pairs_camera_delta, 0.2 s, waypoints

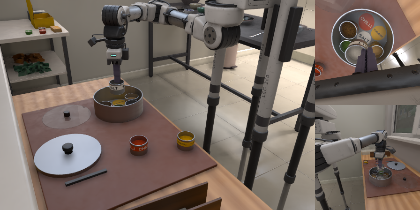R -147 -96 1012, -1 88 47, -1 -47 88, 2. Base. Camera 534, 1 -88 -48

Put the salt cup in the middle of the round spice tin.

position x=+1 y=+2 z=+11 rotation rx=+0.6 ry=-0.3 rz=+0.0 grip=-2 | base forward=+0 left=+0 turn_left=+0.0
